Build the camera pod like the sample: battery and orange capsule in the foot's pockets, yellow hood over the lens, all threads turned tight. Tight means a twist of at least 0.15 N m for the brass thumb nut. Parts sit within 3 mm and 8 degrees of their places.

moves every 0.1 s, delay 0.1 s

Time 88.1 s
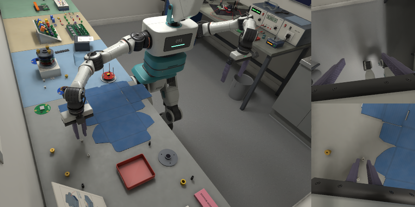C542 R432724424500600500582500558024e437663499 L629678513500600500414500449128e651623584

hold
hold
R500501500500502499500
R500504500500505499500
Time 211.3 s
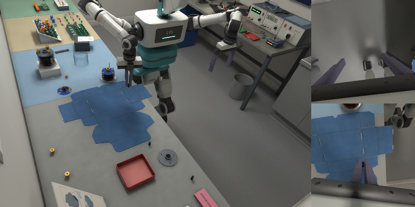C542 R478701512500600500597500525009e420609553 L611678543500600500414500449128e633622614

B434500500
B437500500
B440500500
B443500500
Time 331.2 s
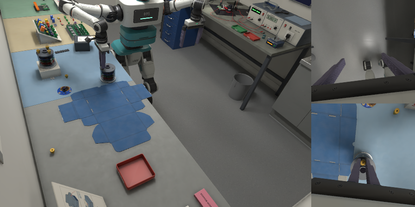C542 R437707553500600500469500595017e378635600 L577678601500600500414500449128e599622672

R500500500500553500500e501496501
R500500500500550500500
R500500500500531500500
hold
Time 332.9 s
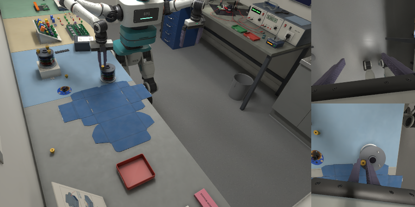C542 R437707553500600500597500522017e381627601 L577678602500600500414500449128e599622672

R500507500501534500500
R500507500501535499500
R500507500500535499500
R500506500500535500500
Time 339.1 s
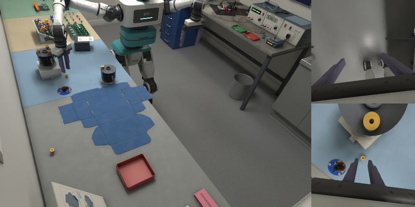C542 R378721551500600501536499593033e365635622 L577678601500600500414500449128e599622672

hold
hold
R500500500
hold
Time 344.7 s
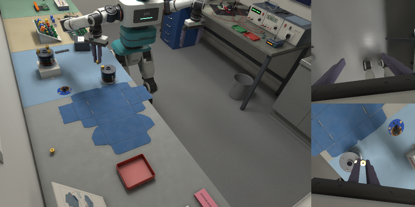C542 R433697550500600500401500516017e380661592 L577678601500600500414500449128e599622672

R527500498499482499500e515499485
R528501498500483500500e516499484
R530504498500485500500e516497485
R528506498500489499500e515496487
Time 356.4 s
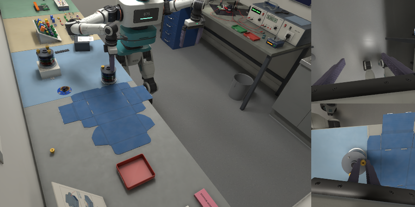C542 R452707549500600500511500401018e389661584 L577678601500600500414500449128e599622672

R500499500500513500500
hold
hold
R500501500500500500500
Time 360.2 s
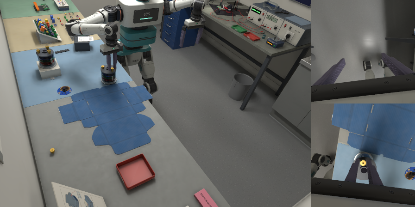C542 R452707549500600500429500429027e389662584 L577678601500600500414500449128e599623672

hold
hold
hold
hold
R500500500500522500490
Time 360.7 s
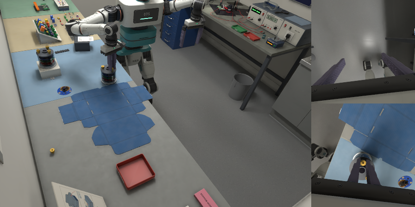C542 R452707549500600500434500425019e389662584 L577678601500600500414500449128e599623672

R500500500500545500500
R500500500500552500500
R500500500500552500500
R500500500500553500500e500497500
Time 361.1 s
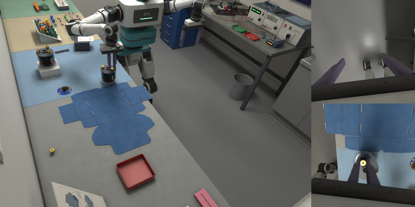C542 R452707549500600499402500478018e390662584 L577678601500600500414500449128e599623672

R500500500500553500500
R500500500500553500500
R500500500501553500500
R500500500500553500500
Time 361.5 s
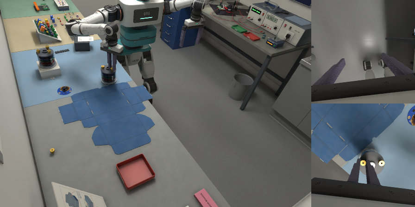C542 R452707549500600500417500555018e390662584 L577678601500600500414500450128e599622672

R500500500500553500500
R500500500500553500500
R500500500500553500500
R500500500500552500500e498498501
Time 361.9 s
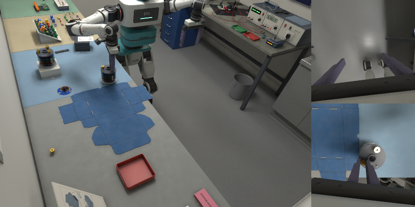C542 R453707549500600500482500598018e390662584 L577678601500600500414500449128e599622672

R500500500500552500500
R500500500500553500500
R500500500500553500500
R500499500500553500500
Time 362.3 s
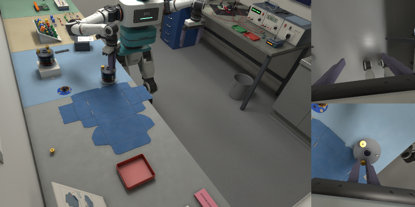C542 R452707549500600500558500581018e390662584 L577678601500600500414500449128e599622672

R500499500500553500500
R500499500500553500500
R500499500500553500500e498497501
R500499500500553500500
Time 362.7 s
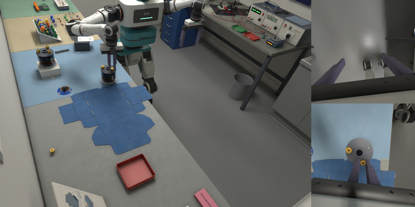C542 R452707549500600500599500514018e390662584 L577678601500600500414500449128e599622672

R500499500500552500500
R500499500500552500500
R500499500500553500500
R500499500500553500500
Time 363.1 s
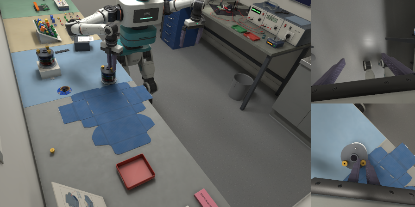C542 R452707549500600500579500439018e390662584 L577678601500600500414500449128e599622672

R500499500500553500500
R500499500500553500500
R500499500500549500510
R500499500500532500508
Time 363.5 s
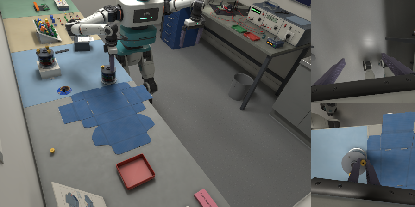C542 R452707549500600500511500401018e390662584 L577678601500600500414500449128e599622672

R500499500500514500500e498496501
hold
hold
hold
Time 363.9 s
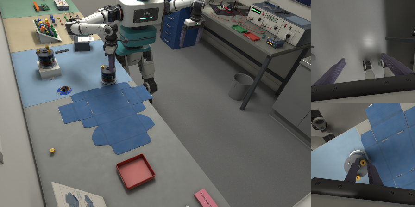C542 R452707549500600500490500400028e389661584 L577678601500600500414500449128e599622672

hold
hold
hold
hold
R500500500500478500500
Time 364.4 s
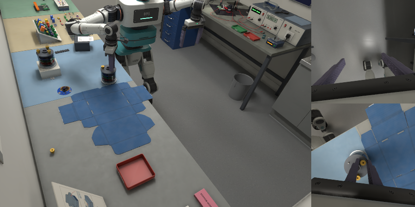C542 R452707549500600500491500400026e389661584 L577678601500600500414500449128e599622672

R500500500500456500500
R500500500500448500500
R501500500500447500500
R501500500500447500500
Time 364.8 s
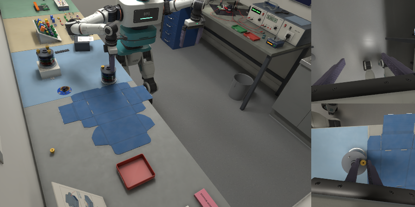C542 R452707549500600500551500414026e390662584 L577678601500600500414500449128e599622672

R500500500499447500500
R499500500499447500500
R499500500500448500500
R500500500500448500500
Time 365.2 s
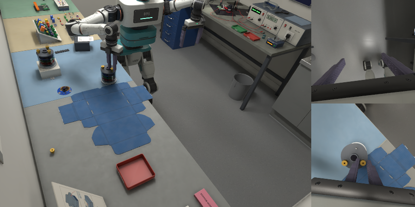C542 R452707549500600500597500477026e390662584 L577678601500600500414500449128e599622672

R501500500500447500500
R500500500500447500500e501497499
R500500500500447500500
R500500500500447500500
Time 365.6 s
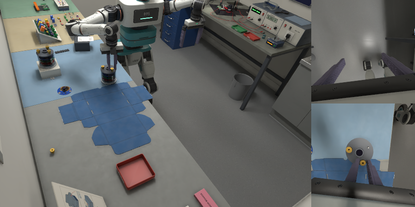C542 R452707549500600500584500554026e390662584 L577679601500600500414500449128e599622672

R500500500500448500500
R500500500500448500500
R500500500500447500500
R500500500500447500500
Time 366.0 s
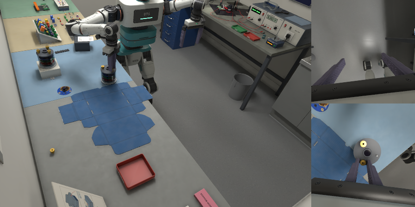C542 R453707549500600500520500598026e390662584 L577678601500600500414500449128e599622672

R499500500500447500500
R499500500500447500500e498496501
R500500500500448500500
R501500500500448500500
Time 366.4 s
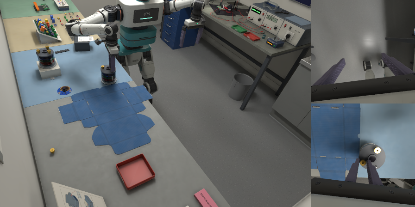C542 R452707549500600500443500582026e389661584 L577678601500600500414500449128e599623672

R501500500500447500500
R500500500500447500500
R500500500500447500500
R500500500500447500500
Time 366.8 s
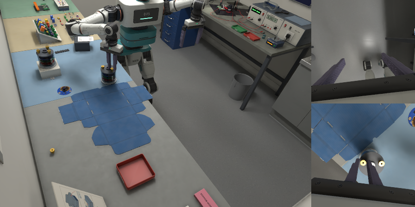C542 R452707549500600500401500516026e390662584 L577678601500600500414500449128e599622672

R500500500500448500500
R500500500500448500500
R500500500500451500486
R500500500500468501500
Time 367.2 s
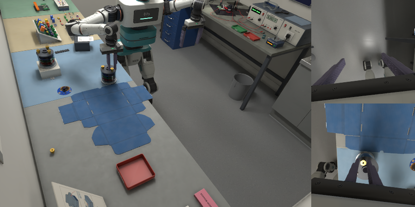C542 R453707549500600500420500441026e390662584 L577678601500600500414500449128e599622672

R500500500500486501500
hold
hold
hold
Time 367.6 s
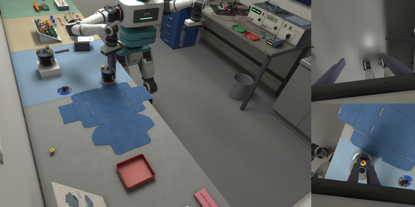C542 R453707549500600500434500425019e390662583 L577678601500600500414500449128e599622672

hold
R499500500500522500490
R499500500500545500500e497498502
R499500500500552500500
R500500500500552500500
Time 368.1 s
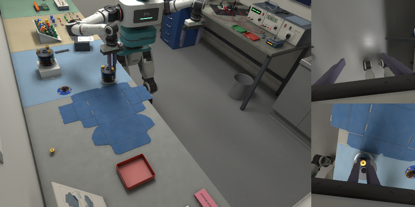C542 R452707549500600500408500460019e390662584 L577678601500600500414500449128e599622672

R500500500500553500500
R500500501500553500500
R500500501500553500500
R500500500500553500500
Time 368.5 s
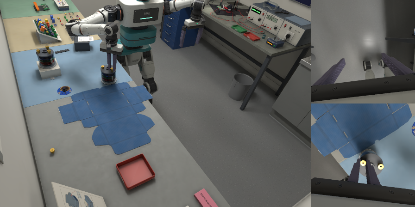C542 R452707549500600500407500538019e390662584 L577678601500600500414500449128e599622672

R500500500500553500500e498497501
R500500500500553500500
R500500500500552500500
R500500500500552500500
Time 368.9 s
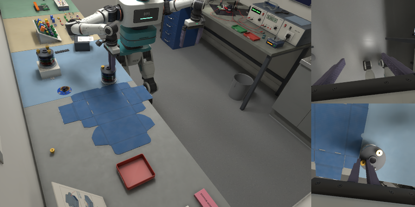C542 R452707549500600500463500593019e390662584 L577678601500600500414500449128e599622672

R500500500500553500500
R500500500500553500500
R500500500500553500500
R500500500500553500500
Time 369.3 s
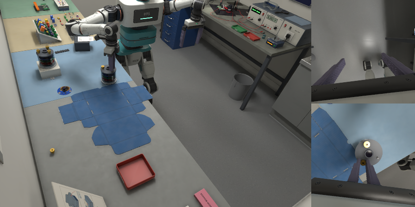C542 R452707549500600500541500591019e390662584 L577678601500600500414500449128e599622672

R500500500500553500500
R500500500500553500500e501497499
R500500500500553500500
R500500500500553500500
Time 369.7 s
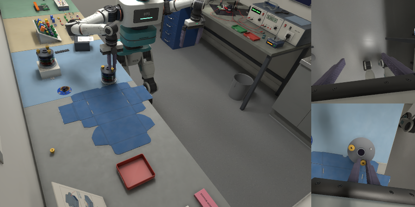C542 R452707549500600500594500533019e389662584 L577678601500600500414500449128e599623672

R500499500500552500500
R500499500500552500500
R500499500500553500500
R500499500500553500500
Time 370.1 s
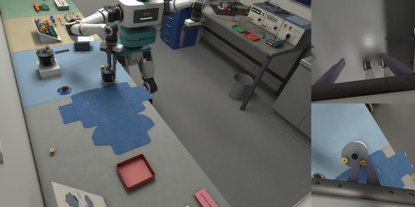C542 R452707549500600500590500456019e390662584 L577678601500600500414500449128e599623672

R500499500500553500500
R500499500500553500500e498497501
R500499500500553500500
R500499500500549500510
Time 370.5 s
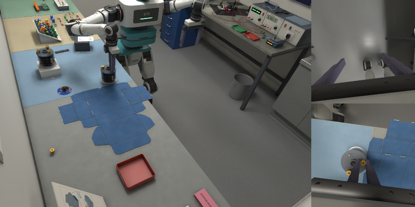C542 R452707549500600500530500405019e389661584 L577678601500600500414500450128e599622672

R500499500500532500508
R500499500500514500500
hold
hold
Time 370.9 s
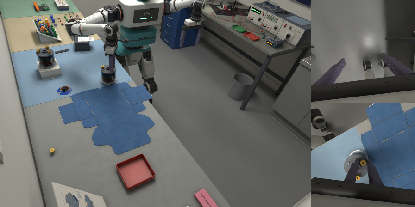C542 R452707549500600500490500401027e390661584 L577678601500600500414500449128e599622672

hold
hold
R500500501500478500500
R500500501500456500500
R500500500500448500500
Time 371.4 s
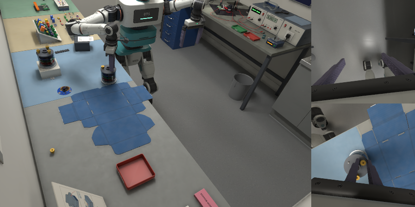C542 R452707549500600500513500401027e390662584 L577678601500600500414500449128e599622672

R500500499500448500500
R500500500500448500500
R500500500500448500500
R500500500500447500500e498497501
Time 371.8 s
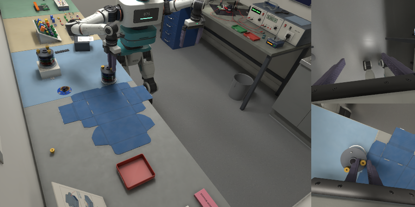C542 R453707549500600500580500440027e390662584 L577678601500600500414500449128e599622672

R500500500500447500500
R500500500500448500500
R500500500500448500500
R500500500500448500500
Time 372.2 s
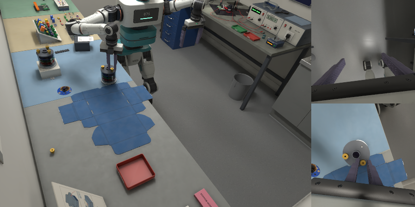C542 R452707549500600500599500515027e390662584 L577678601500600500414500449128e599622672

R500500500500448500500
R500500500500448500500
R500500500500448500500
R500500500500447500500
